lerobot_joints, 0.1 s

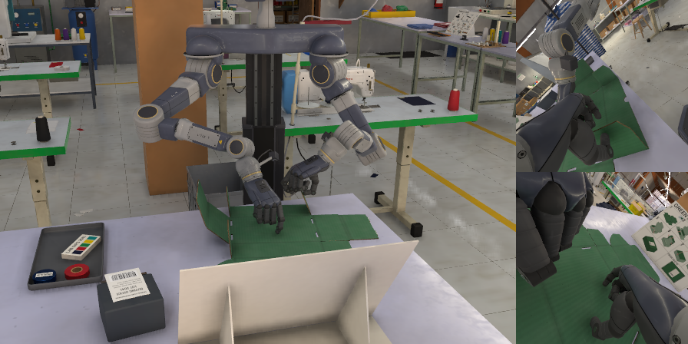R joints 29 68 -99 88 46 -49 38, 522 -12 13, 2 0 -100, 82 57 2, 42, tips 12 8 119, 15 87 121, 7 43 74, -10 40 66, -21 39 60. L joints 53 35 -68 102 71 -82 -50, 416 81 58, 3 -16 -99, -18 97 -16, 17, tips 17 -24 107, 17 -68 107, 6 -43 74, -10 -40 66, -22 -39 60. Torso joints 647. Base. Camera 1942 -94 732, -93 3 -36, 4 100 0
{"right_j1.pos": 29.0, "right_j2.pos": 68.3, "right_j3.pos": -99.3, "right_j4.pos": 88.1, "right_j5.pos": 45.6, "right_j6.pos": -48.5, "right_j7.pos": 37.8, "right_grip.pos": 43, "right_thumb_x.pos": 12.2, "right_thumb_y.pos": 8.3, "right_thumb_z.pos": 118.9, "right_index_x.pos": 14.7, "right_index_y.pos": 86.7, "right_index_z.pos": 121.2, "right_middle_x.pos": 6.7, "right_middle_y.pos": 43.3, "right_middle_z.pos": 73.8, "right_ring_x.pos": -10.0, "right_ring_y.pos": 40.4, "right_ring_z.pos": 66.0, "right_little_x.pos": -21.3, "right_little_y.pos": 39.3, "right_little_z.pos": 59.8, "left_j1.pos": 53.3, "left_j2.pos": 34.6, "left_j3.pos": -68.2, "left_j4.pos": 101.7, "left_j5.pos": 70.8, "left_j6.pos": -82.3, "left_j7.pos": -49.5, "left_grip.pos": 17, "left_thumb_x.pos": 16.9, "left_thumb_y.pos": -24.1, "left_thumb_z.pos": 107.1, "left_index_x.pos": 17.1, "left_index_y.pos": -68.2, "left_index_z.pos": 107.5, "left_middle_x.pos": 6.4, "left_middle_y.pos": -43.5, "left_middle_z.pos": 73.9, "left_ring_x.pos": -9.6, "left_ring_y.pos": -40.3, "left_ring_z.pos": 66.2, "left_little_x.pos": -21.7, "left_little_y.pos": -38.7, "left_little_z.pos": 59.7, "t1.pos": 647.3, "forward.pos": 0.0, "left.pos": 0.0, "turn_left.pos": 0.0}

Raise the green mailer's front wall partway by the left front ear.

{"right_j1.pos": 28.9, "right_j2.pos": 67.2, "right_j3.pos": -100.3, "right_j4.pos": 87.0, "right_j5.pos": 45.5, "right_j6.pos": -47.5, "right_j7.pos": 37.2, "right_grip.pos": 41, "right_thumb_x.pos": 13.1, "right_thumb_y.pos": 8.8, "right_thumb_z.pos": 119.2, "right_index_x.pos": 16.3, "right_index_y.pos": 83.0, "right_index_z.pos": 121.9, "right_middle_x.pos": 6.7, "right_middle_y.pos": 43.3, "right_middle_z.pos": 73.9, "right_ring_x.pos": -10.0, "right_ring_y.pos": 40.4, "right_ring_z.pos": 66.1, "right_little_x.pos": -21.1, "right_little_y.pos": 39.3, "right_little_z.pos": 59.8, "left_j1.pos": 55.9, "left_j2.pos": 36.7, "left_j3.pos": -67.7, "left_j4.pos": 101.5, "left_j5.pos": 74.1, "left_j6.pos": -84.2, "left_j7.pos": -50.9, "left_grip.pos": 17, "left_thumb_x.pos": 17.3, "left_thumb_y.pos": -24.9, "left_thumb_z.pos": 106.8, "left_index_x.pos": 17.5, "left_index_y.pos": -68.3, "left_index_z.pos": 107.6, "left_middle_x.pos": 6.4, "left_middle_y.pos": -43.5, "left_middle_z.pos": 74.1, "left_ring_x.pos": -9.7, "left_ring_y.pos": -40.5, "left_ring_z.pos": 66.0, "left_little_x.pos": -21.5, "left_little_y.pos": -38.7, "left_little_z.pos": 59.7, "t1.pos": 646.2, "forward.pos": 0.0, "left.pos": 0.0, "turn_left.pos": 0.0}
